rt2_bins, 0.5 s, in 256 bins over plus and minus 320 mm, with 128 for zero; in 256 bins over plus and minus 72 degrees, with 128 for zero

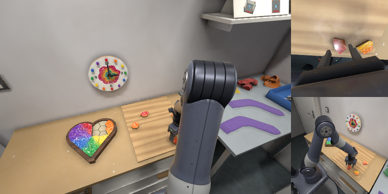R 384 -189 58, 0 1 -100, 35 -94 -1, 58. Base. Camera 22 124 710, 73 -26 -63, -34 -94 0

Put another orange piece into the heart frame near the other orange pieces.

0 129 129 127 128 128 128 120 128 128 128
